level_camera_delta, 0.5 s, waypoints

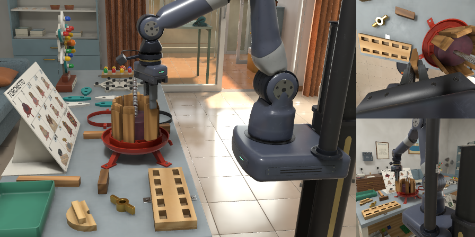R -73 360 1092, 1 100 -2, -60 2 80, 15. Base. Camera 587, 1 35 94, 100 -2 0

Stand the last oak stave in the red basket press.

R473523563501522501485 B500500500
